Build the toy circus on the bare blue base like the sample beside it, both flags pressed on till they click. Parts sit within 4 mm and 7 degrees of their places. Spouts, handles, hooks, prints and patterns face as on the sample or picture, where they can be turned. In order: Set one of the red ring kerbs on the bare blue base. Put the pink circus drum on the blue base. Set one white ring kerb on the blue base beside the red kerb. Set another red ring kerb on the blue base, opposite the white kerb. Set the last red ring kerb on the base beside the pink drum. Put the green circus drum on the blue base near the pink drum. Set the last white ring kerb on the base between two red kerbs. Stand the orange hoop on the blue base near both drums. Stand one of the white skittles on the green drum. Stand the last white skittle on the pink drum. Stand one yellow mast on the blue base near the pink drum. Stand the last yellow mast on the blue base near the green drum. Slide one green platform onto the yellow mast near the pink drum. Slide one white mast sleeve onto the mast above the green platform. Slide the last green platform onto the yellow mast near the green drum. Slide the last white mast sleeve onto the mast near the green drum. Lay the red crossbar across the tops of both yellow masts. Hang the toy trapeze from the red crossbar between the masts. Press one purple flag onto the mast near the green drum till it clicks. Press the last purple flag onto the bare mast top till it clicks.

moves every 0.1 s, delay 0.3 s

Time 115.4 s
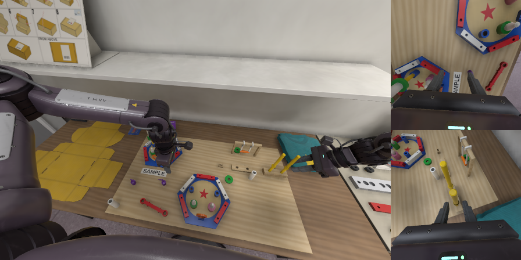C546 R600629320447582523540500592032e628548231 L469631321500600500485500401058e404532304

hold
hold
hold
hold
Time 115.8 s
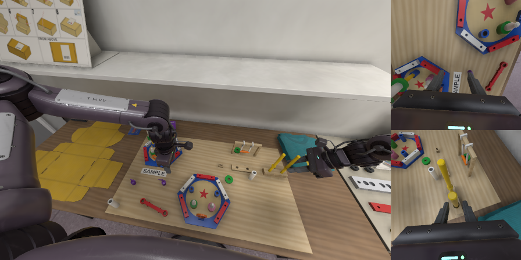C546 R600630320447582523540500592032e628549231 L470631321500600500485500401058e404532304

hold
hold
R499491499e500495501
R499483499
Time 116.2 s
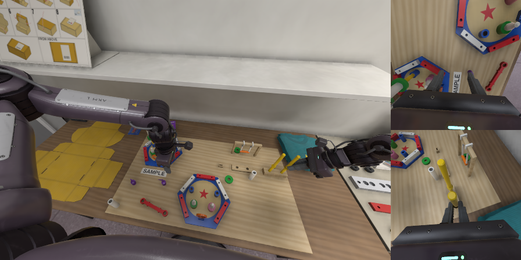C546 R600630320447582523540500592010e628549231 L470631321500600500485500401058e404532304

R498480499
R494480496500499499500
R484483488500496499500
R474487479500492500500
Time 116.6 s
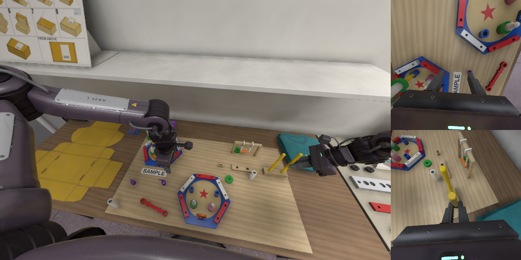C546 R600625320447582523540500592010e628547230 L469631321500600500485500401058e404531304

R466491472500489500500
R460494468500488500500
R457497468499487501500
R456498469499486501500
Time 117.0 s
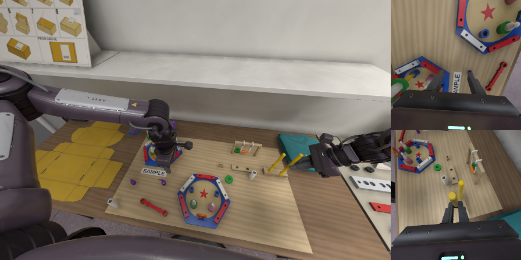C546 R590619312446582517530500595010e628548225 L469631321500600500485500401058e404531304

R454498473500486500500
R452497477500486500500
R450497483500486501500
R448498489500486501500e497486534
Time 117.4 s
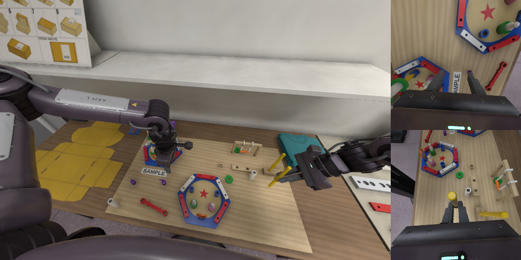C546 R570618299443582506510500600010e628549222 L470631321500600500485500401058e404531304

R448498495500486500500
R449497500500487500500
R450499502500488500500
R453500504501488500500e482488552
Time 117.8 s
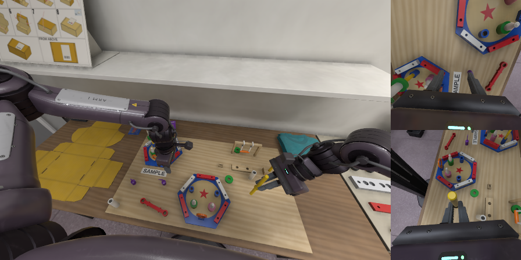C546 R548618293443582493488500599010e627544236 L470631321500600500485500401058e404532304

R457501504501489501500e477490548
R463502504500491501500
R475505503500494500500
R488506501500497500500
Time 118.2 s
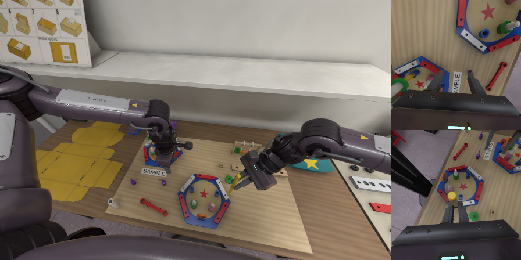C546 R525618295446582481468500595010e620539258 L470631321500600500485500401058e404531304

R496504499
hold
hold
hold
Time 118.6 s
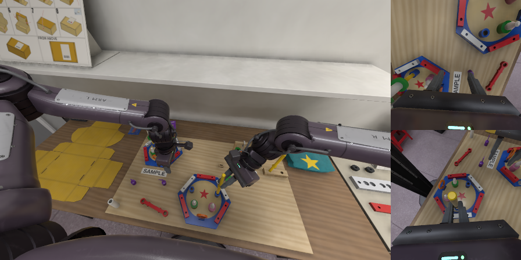C546 R520620295447582479464501593010e615539266 L470631321500600500485500401058e404531304

hold
hold
R501500500
hold
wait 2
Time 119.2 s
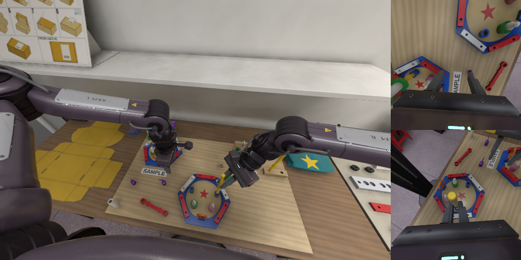C546 R520620296447582479464500593010e615539266 L470631321500600500485500401058e404531304

R500501499
R500503499501500500500
R500504499
R500504499
R500504499
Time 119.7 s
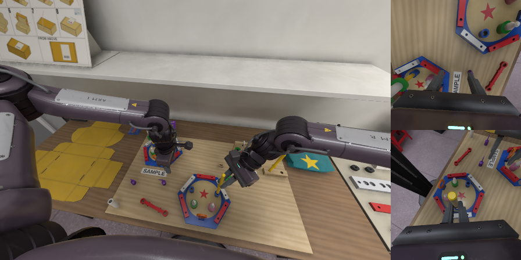C546 R520621296447582479464500593010e615539266 L470631321500600500485500401058e404531304

R500504499
R500505499
R500505499
R500506499
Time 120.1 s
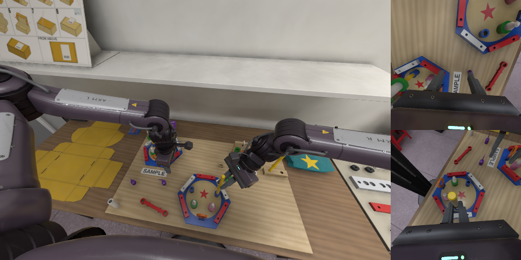C546 R520623296446582479464500593010e615540267 L470631321500600500485500401058e404531304

R500507499
R500507499
R500508499
R500508499
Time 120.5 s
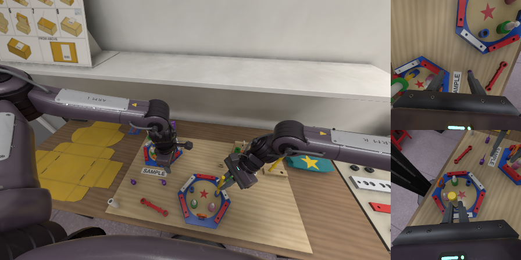C546 R520624296446582479464500593010e615541267 L470631321500600500485500401058e404532304

R500508499
R500508499
R500508499
hold
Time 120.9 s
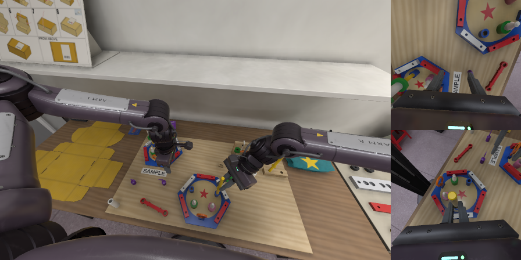C546 R520626296446582479464500593010e615542268 L470631321500600500485500401058e404532304

R500503499
R500501499
hold
hold
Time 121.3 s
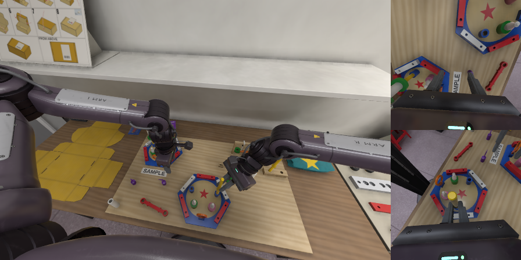C546 R520628296446582479464500593010e615543268 L470631321500600500485500401058e404531304

R500499499500500500500
hold
hold
hold
R500500499500500500514
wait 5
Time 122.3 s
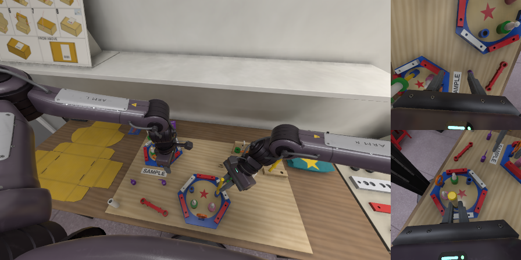C546 R521628296446582479464500593020e615543268 L470631321500600500485500401058e404531304

R501497500
R506491501500500499500
R511485503
R513480504
R515480504501501500508
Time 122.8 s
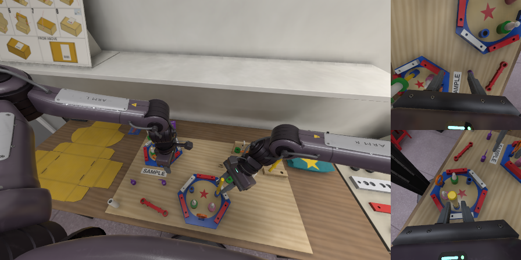C546 R521627296446582479464500593024e615542267 L470631321500600500485500401058e404531304

R516487504501502500500
R522494503500504500500
R536498505499508500500
R547499506500511500500
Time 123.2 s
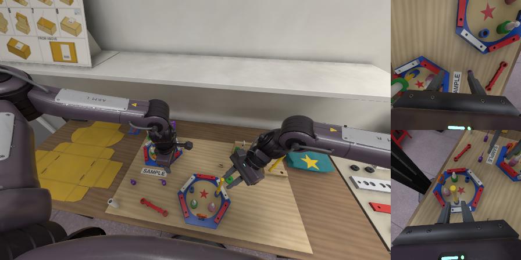C546 R527620298447582480465499594024e618539261 L470631321500600500485500401058e404531304

R552500506500512500500e515504463
R553501506500512500500e510504467
R553501508500512500500
R553501508500512500500
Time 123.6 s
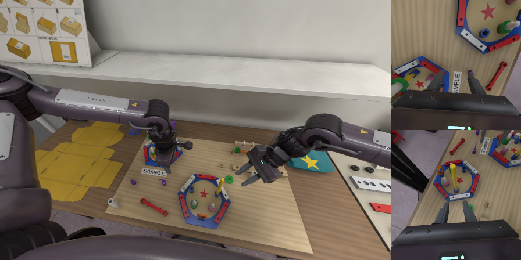C546 R545619301444582487478500597032e625541246 L470631321500600500485500401058e404531304

R552500507500512499500
R552500508500512499500
R550500511500512499500
R544500516500510500500
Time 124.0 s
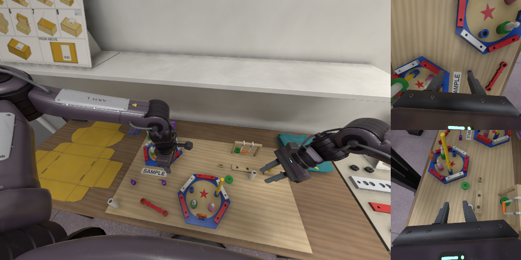C546 R569620305442582498496500600032e628545233 L470631321500600500485500401058e404532304

R532500526500507500500
R519500530500504499500e494489530
R508499524
R503498515
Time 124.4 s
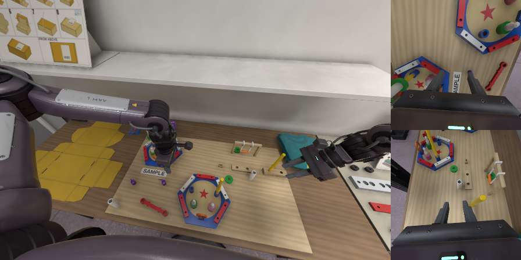C546 R590620311442581508513500599032e628546234 L469631321500600500485500401058e404532304

R500499505
hold
hold
hold
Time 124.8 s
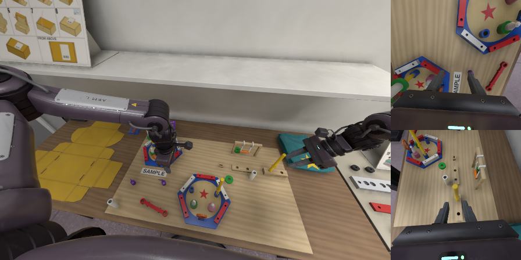C546 R594620320443582509515500599032e627542240 L470631321500600500485500401058e404531303

hold
hold
R497499499
hold
hold
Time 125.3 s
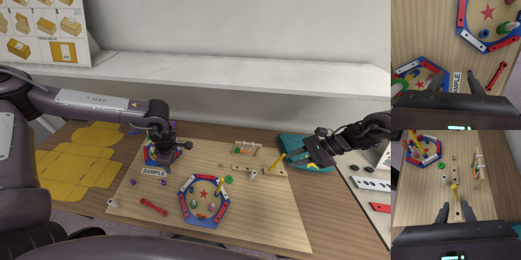C546 R594620321443582509515500599032e626543240 L470631321500600500485500401058e404531304

R495504500
R491510500
R486517501
R484521502500500500468
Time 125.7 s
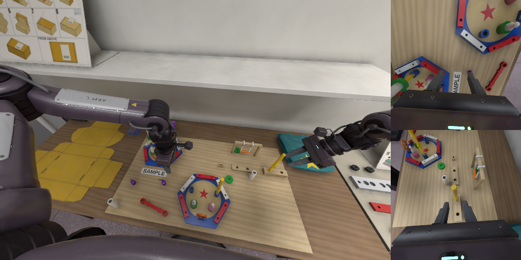C546 R593620321443582509515500599032e626543241 L470631321500600500485500401058e404531304

R486518502
R491511501
R495504499
hold
